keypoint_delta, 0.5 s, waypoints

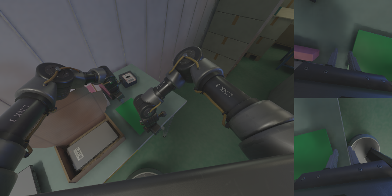R 34 660 277, 12 99 12, 71 0 -71, 32. L -196 660 506, 13 99 12, 71 -1 -71, 32. Camera 693, 0 78 63, 100 0 0

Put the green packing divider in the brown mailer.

R495503505498500501498500501 L505503493503499501502499500
